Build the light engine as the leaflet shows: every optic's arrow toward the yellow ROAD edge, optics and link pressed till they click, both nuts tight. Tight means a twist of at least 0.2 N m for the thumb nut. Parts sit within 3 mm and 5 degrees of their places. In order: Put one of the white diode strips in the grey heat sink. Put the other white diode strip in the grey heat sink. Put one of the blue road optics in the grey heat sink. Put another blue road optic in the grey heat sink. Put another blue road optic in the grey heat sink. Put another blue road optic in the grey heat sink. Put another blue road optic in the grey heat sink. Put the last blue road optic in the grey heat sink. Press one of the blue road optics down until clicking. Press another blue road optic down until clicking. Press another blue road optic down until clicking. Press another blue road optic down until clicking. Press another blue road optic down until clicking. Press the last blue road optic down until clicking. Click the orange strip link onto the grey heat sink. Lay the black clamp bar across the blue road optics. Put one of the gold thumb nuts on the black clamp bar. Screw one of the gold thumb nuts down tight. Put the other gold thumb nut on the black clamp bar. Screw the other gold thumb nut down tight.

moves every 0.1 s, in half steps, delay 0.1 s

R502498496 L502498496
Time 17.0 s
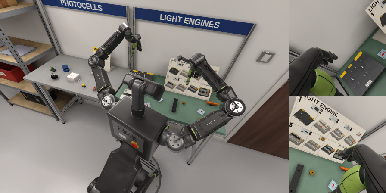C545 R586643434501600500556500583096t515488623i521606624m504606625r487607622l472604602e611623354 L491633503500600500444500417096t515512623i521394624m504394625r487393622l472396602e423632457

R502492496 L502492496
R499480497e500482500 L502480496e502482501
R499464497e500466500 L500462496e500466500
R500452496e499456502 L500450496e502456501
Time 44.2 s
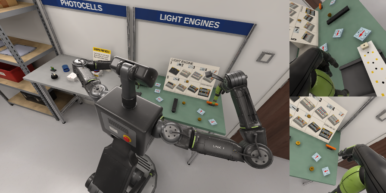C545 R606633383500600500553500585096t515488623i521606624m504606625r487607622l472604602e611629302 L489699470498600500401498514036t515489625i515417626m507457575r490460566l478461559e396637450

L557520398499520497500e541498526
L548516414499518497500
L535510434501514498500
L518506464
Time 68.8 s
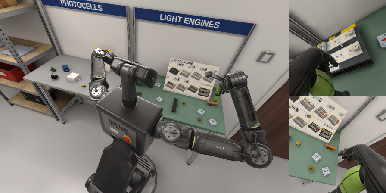C545 R606633383500600500553500585096t515488623i521606624m504606625r487607622l472604602e611629303 L503696490501600501497501400041t515492624i515415625m506457574r490460566l478461559e427622462

L533522386499486502500
L533524386499486502500e591504506
L532522385497486501500e598506500
L531522387497486501500e605510493
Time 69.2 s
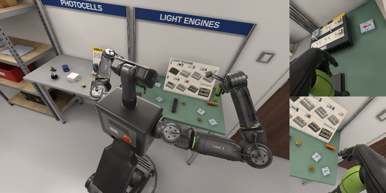C545 R607634383500600500553500585096t515488623i521606624m504606625r487607622l472604602e611630303 L511702462500600501510501400041t515492624i515415625m506457574r490460566l478461559e449623464

L529520391498486499500e609506484
L524516408498488499500e593510481
L518512432498492499500e568514483
L508508462498496499500
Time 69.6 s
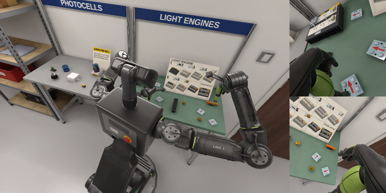C545 R607634382500600500553500585096t515488623i521606624m504606625r487607622l472604602e611630303 L517705442501600501518500402041t515492624i515415625m506457574r490460566l478461559e468626461

hold
hold
L497498501
hold
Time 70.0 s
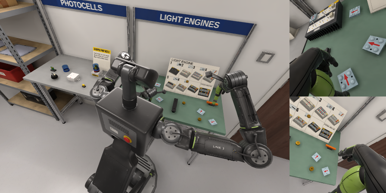C545 R606633383500600500553500585096t515488623i521606624m504606625r487607622l472604602e611629303 L517706440501600500519500402041t515492624i515415625m506457574r490460566l478461559e470626460

hold
L495516502501500503500
L492534503503502503500
L494540504
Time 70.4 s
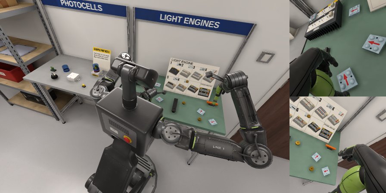C545 R607634382500600500553500585096t515488623i521606624m504606625r487607622l472604602e611630303 L517710441499600501518501402041t515492624i515415625m506457574r490460566l478461559e471629460

L497536501
L498530499
L496522498
hold
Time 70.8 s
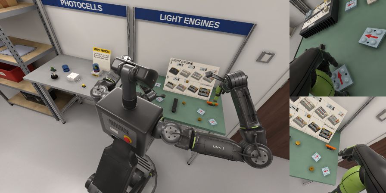C545 R607634383500600500553500585096t515488623i521606624m504606625r487607622l472604602e611630303 L517716441499600501518501402041t514492624i515415625m506457574r490460566l478461559e472633461

hold
hold
L497502501498500499500
L497500501t500495500i500506500
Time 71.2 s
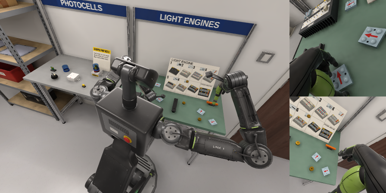C545 R607634382500600500553500585096t515488623i521606624m504606625r487607622l472604602e611630303 L517716441500600501518501402041t515492624i515415625m506457574r490460566l478461559e472633461

L496500500498500499500
hold
L497500497497500501500t500496500i500506500
hold
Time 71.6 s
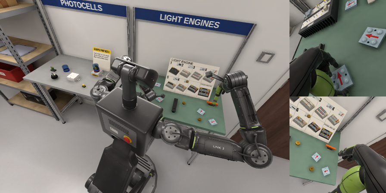C545 R606634383500600500553500585096t515488623i521606624m504606625r487607622l472604602e611630303 L517716441500600500518500402035t515488624i515418625m506457574r490460566l478461559e471633461

Lt500497500i500505500
Lt500497500i500505500
Lt500497500
Lt501496500i501505500
Lt501498500i501503500
Lt501494499i502508499m500500498r500500498l501500499
L498500499t500490499i501512499m500500497r500500497l501500497
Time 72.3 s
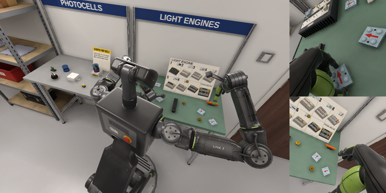C545 R606634383500600500553500585096t515488623i521606624m504606625r487607622l472604602e611630303 L517716441499600500518500402029t515483624i515421625m506456574r490460565l478461559e471633461

Lm500500497
Lt500489499i501512499m500500497r500500497
L496498498m500500497r500500497l501500498
L496486498m500500497l501500498
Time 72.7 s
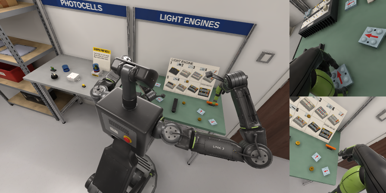C545 R607634383500600500553500585096t515488623i521606624m504606625r487607622l472604602e611630303 L517716441499600500518500402028t515483625i515423625m506456569r490460562l479461556e471633461

L497468501m500500497r500500497l500500498e491474501
L496448514500502500500t501489498m500500497l500500498e477458503
L493436532500504500500e458454506
L487448566501508498500m500500497r500499498l500499498e435460509
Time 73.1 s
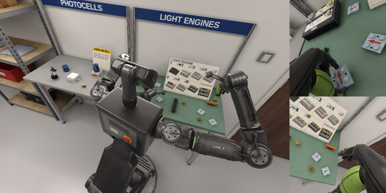C545 R607633382500600500553500585096t515488623i521606624m504606625r487607622l472604602e611629303 L516706445499600500517500401028t515483624i515423625m506456566r490460559l479461554e466626461

L483466595498512499500
L481474610498514499500
L481474611501516498500m500499499r500499499l500499499
L481474610503516499500e430490501
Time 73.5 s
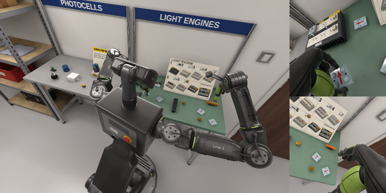C545 R606633383500600500553500585096t515488623i521606624m504606625r487607622l472604602e611629303 L513701464500600498508498400028t515483624i515423625m506456564r490459557l479460552e451622463

L482476608502514501500e442490497
L483476606500514500500m500499499r499499499l500499499e447496497
L480476607501514498500e453504497
L480480609503514499500e466506498
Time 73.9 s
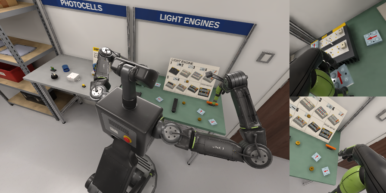C545 R607634382500600500553500585096t515488623i521606624m504606625r487607622l472604602e611630303 L510695491499600498495498400029t515483624i515423625m506455563r490458556l478458551e435621463

L481486610503514499500e480510500
L481492610501516498500e490514502
L481498610500516500500
L481500610502514501500
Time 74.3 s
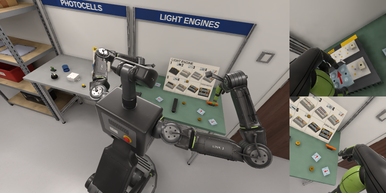C545 R606634383500600500553500585096t515488623i521606624m504606625r487607622l472604602e611630303 L506694512499600499485498401029t515483624i515423625m506455562r490458556l478458551e432623463

L484500604503514499500
L485506585501512498500
L489512561501508498500
L496508531
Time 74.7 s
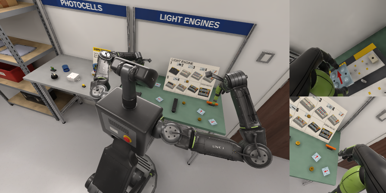C545 R606633383500600500553500585096t515488623i521606624m504606625r487607622l472604602e611630303 L502695535499600499475498403029t515483624i515423625m506455562r490458556l478458551e437630465

L499502506
hold
hold
L501506498501500503500
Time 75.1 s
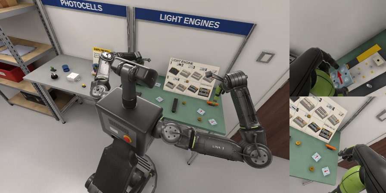C545 R606633383500600500553500585096t515488623i521606624m504606625r487607622l472604602e611630303 L503695536499600499475499403029t515483624i515423625m506455562r490458556l478458551e437630465

L503514499500498504500
L501524498
L498530499e510512502
L498524499e510508502
